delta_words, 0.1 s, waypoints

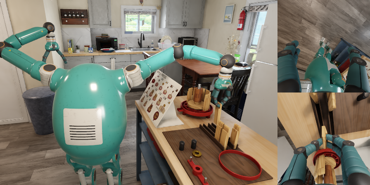R 451 412 901, 1 100 0, -100 1 -8, 4, tips 0 -9 145, 12 11 146, -12 12 146. L -591 267 1256, 0 100 0, 76 0 65, 126, tips 0 75 145, 12 -74 147, -12 -74 147. Base. Camera 605, 0 36 93, 100 -1 0

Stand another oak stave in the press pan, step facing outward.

R left 28 up 10 away 74 cw 7 tipleft 1 close 4t500527483i500478489m500479490 L near 1 tipaway 0 B500500500
